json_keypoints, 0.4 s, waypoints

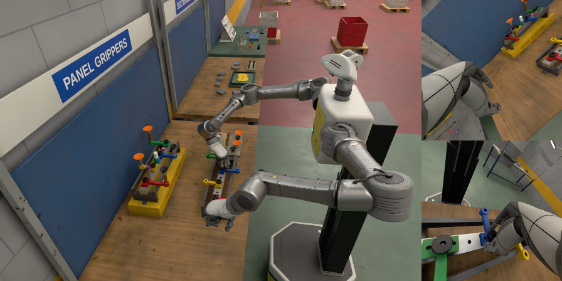R 579 -9 112, 0 0 -100, -79 61 0, 21, tips 14 25 134, 16 76 135, 7 47 80, -11 43 71. L 502 552 333, 0 0 -100, -98 20 0, 26, tips 14 -21 134, 16 -80 136, 7 -47 80, -11 -44 71. Base. Camera 380 1150 1134, 18 -79 -58, -98 -18 -5
{"right": {"points": [578.6, -9.6, 231.7, 594.9, -21.9, 111.7, 562.9, 3.0, 111.7], "thumb": [14.3, 24.6, 134.5], "index": [16.1, 76.2, 135.4], "middle": [7.1, 46.8, 79.9], "ring": [-10.7, 43.1, 71.3]}, "left": {"points": [502.0, 551.9, 452.6, 479.3, 556.6, 332.7, 524.6, 547.3, 332.6], "thumb": [13.8, -21.2, 133.9], "index": [16.4, -80.4, 135.6], "middle": [6.8, -46.8, 79.8], "ring": [-10.9, -43.7, 71.4]}, "base": [0.0, 0.0, 0.000]}

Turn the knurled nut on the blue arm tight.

{"right": {"points": [583.7, 3.5, 231.8, 599.8, -8.5, 111.8, 568.1, 16.2, 111.8], "thumb": [14.3, 24.1, 134.4], "index": [16.0, 76.3, 135.5], "middle": [7.0, 46.8, 80.0], "ring": [-10.7, 43.9, 70.6]}, "left": {"points": [502.6, 551.3, 452.9, 479.7, 556.0, 332.9, 525.1, 546.7, 332.8], "thumb": [13.6, -20.8, 134.4], "index": [15.8, -80.1, 135.6], "middle": [6.8, -46.6, 79.8], "ring": [-10.9, -43.9, 71.0]}, "base": [0.1, 0.1, 0.000]}
